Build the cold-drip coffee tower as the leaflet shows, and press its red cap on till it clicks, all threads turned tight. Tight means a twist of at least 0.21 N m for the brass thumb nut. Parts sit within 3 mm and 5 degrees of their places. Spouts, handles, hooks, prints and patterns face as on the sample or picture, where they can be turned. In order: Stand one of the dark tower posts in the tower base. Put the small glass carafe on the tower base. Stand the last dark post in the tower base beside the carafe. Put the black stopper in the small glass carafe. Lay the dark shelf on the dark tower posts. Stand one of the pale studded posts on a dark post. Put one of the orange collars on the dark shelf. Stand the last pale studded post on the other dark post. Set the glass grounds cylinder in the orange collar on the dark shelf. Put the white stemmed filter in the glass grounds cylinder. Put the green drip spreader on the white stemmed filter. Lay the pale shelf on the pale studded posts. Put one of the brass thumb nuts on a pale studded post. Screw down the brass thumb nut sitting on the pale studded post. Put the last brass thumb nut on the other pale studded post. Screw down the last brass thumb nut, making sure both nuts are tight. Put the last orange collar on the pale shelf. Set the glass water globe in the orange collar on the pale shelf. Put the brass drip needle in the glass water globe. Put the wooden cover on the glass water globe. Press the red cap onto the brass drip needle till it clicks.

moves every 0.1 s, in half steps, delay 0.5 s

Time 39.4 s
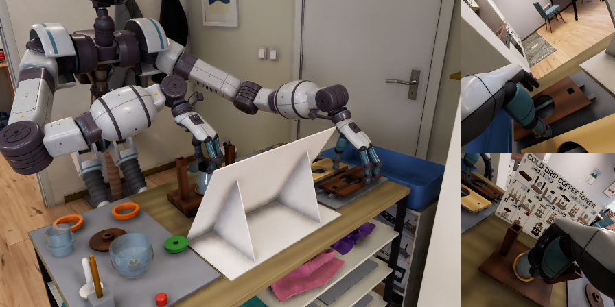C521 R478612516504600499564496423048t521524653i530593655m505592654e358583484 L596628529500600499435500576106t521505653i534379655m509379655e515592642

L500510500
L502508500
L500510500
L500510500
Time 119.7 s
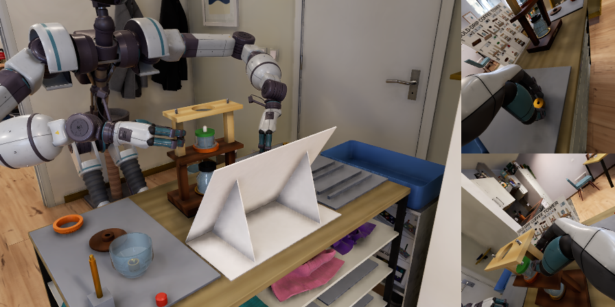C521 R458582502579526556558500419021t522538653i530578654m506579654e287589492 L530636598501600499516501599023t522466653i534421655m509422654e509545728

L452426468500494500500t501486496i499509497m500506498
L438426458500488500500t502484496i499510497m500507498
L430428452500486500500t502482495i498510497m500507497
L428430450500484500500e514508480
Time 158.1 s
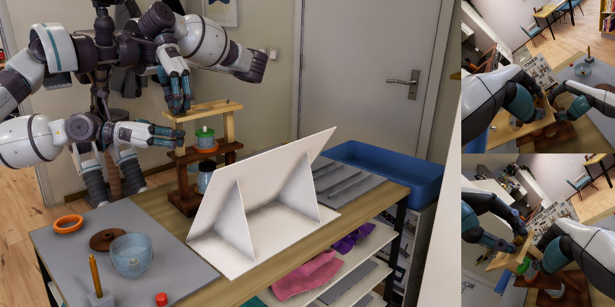C521 R458582502579525555557499418018t520539653i528577654m505578654e287590493 L459561503499600499436500576025t521467654i534420654m509422655e515551604

L502500500500526500500t503475492i499510497m500512495e520474532
L502500500500564500500t503477492i499508497m500511495e536474564
L504500502500588500500t502479493i499508498m500510496
L504500502500594502500t501480494i499507498m499509497e522540558
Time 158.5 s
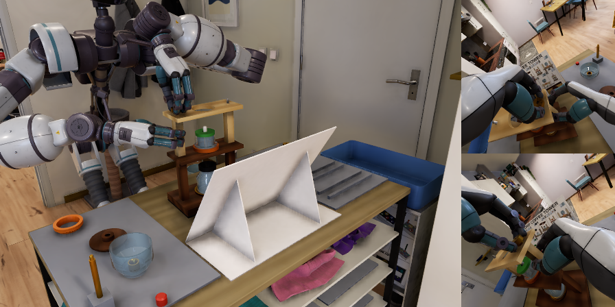C521 R458582502579526555557500418018t520539653i528577654m505578654e287590493 L459561504500600500432500573020t521463653i533422654m509422654e514551602

L504500500500594502500t500481494
L502502498500594504500
L502500498500596504500t500482495m500508497
L502500498500596502500
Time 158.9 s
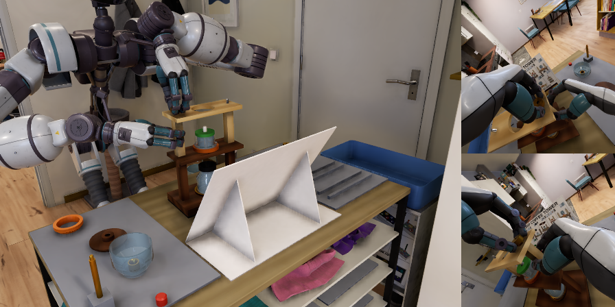C521 R458582502579525555557500418018t520539653i528577654m505578654e287590493 L458561503501600500448500586020t522463653i534422654m509423654e517547608

L502500498500596502500
L502500496500598502500t499483495
L502500496500600502500t500489497i499505499m500505498
L500500496502602502500t500497500i500501500m500501500
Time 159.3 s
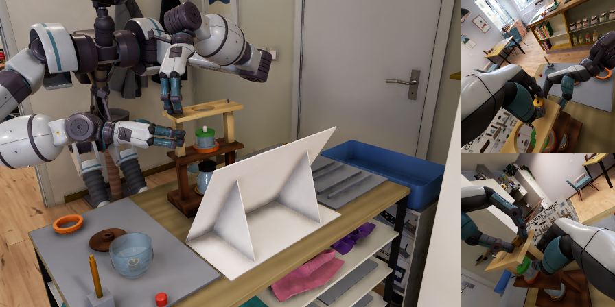C521 R458582502579526555557499418018t520539653i528577654m505578654e287590493 L459561504501600500521500598020t522462653i534421654m508423654e520555617

L500500496502578502500t500501500i500499500m500499500
L500500496502506500500e498492494
L502500500502438498500t500500499i500499500m500499500e528494548
L504498506500406500500t500501500m500498500
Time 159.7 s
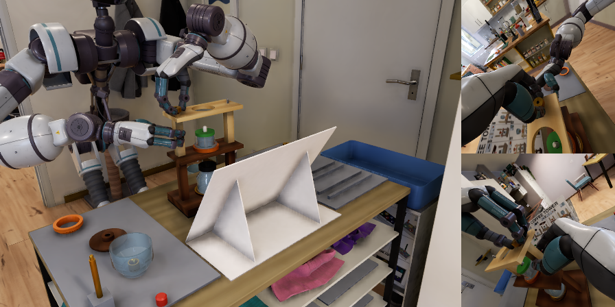C521 R458582502579526555557499418018t520539653i528577654m505578654e287591493 L459561504501600499579500561020t522462653i534421654m508423654e516558609

L500500504498400500500t500503500i500497500m500496500
L498498500498402500500t500504500i500496500m500496500
L498500498498404500500
L498502500498406500500i500499500m500497500
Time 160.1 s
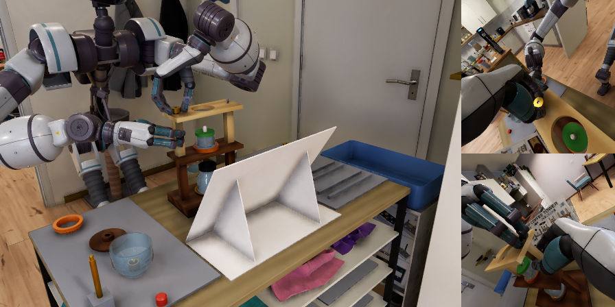C521 R458582502579525555557500418018t521539653i528577654m505578654e287591493 L459561503501600500593500537024t522465653i534419654m508421654e515557606

L498500502498406500500t499498500i500501500m501501500
L498500500498404500500t499495500i500504500m501505500
L498500498498400498500i500504500m501505500e486468458
L498500498500400498500t500501500i500504500m500504500
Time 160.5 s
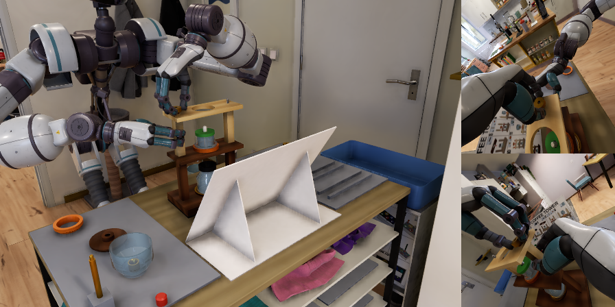C521 R458582502579526555557499418018t520539653i528577654m505578654e287591493 L459561503501600501547499588031t522468653i534415654m508418654e520555617

L498498498500412498500i500504500e474464438
L498500498500480496500t502491498i499503499m499503499e498472488
L500500500500554496500t502478494i498508497m499509496
L504502504500592500500t503466488i498513495m499515493
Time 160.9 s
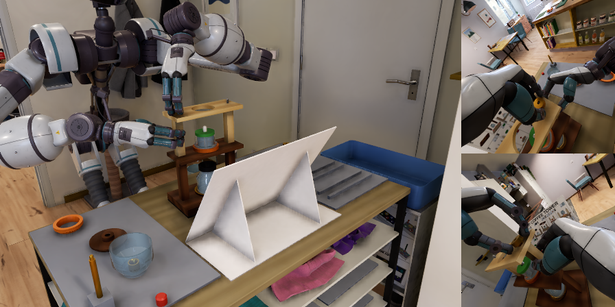C521 R458582502579526555557499418018t520539653i528577654m505578654e287590493 L459561504499600500480500598027t521466653i534417654m509420654e520550613

L506500502500600502500t502466487i498514495m499516493e522524558
L504500498500598502500i498515495
L502500496500598502500
L502500496500596502500t501469489i498514496
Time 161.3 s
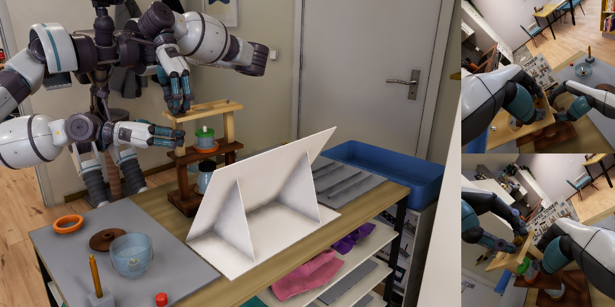C521 R458582502579525555557500418018t520539653i528577654m505578654e287591493 L458561503500600500448500585023t522465653i534422654m509422654e519546610

L502500498500596502500t500472490i498512496m500514494
L502500498500598502500t500475492i498511497m500512495
L502500496500600502500t499480494i498509497m500510496
L500500496502600502500t499491498i499504499m500504498
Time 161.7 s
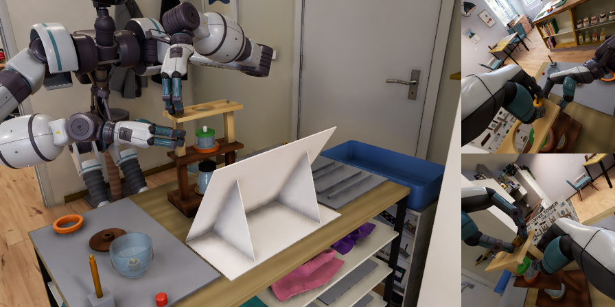C521 R458582502579526555557499418018t520539653i528577654m505578654e287590493 L459561504501600500506500600019t523462652i534422653m508423654e522549618

L500500496502596502500t499500500i500501500m499500500e462494422
L500500496502538500500t499500500i501500500m500499500
L500500498502460500500t498500500
L502498504500414500500t499500499i500500499m500498500
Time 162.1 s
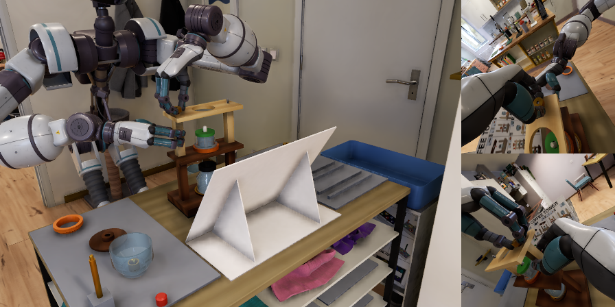C521 R458582502579526555557500418018t520539653i528577654m505578654e287591493 L459561504501600499575500566019t523462652i534422654m508423654e518555612

L502498506498402500500t500501499i499498499m500497500
L500500502498402500500t500505499i499495500m500494500e530480564
L498500498498404500500t499505500i499494500m501495500e520484544
L498500500498406500500t499503501i500496501e504506516
